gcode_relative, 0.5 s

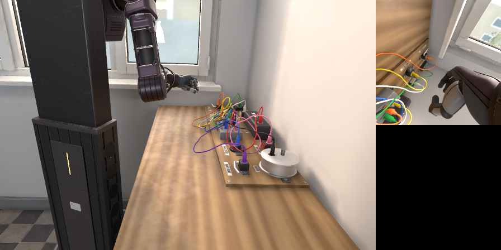R 350 -307 160, 11 -92 -37, 99 10 5, 11, tips 14 23 91, 14 56 91, 5 36 63, -8 34 55, -18 33 50. Base. Camera -738 -605 420, 89 28 -36, 31 -95 3

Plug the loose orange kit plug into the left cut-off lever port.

G91 G1 X-16.7 Y-2.1 Z1.4 A0.1 B0.0 C-2.2 S10.6
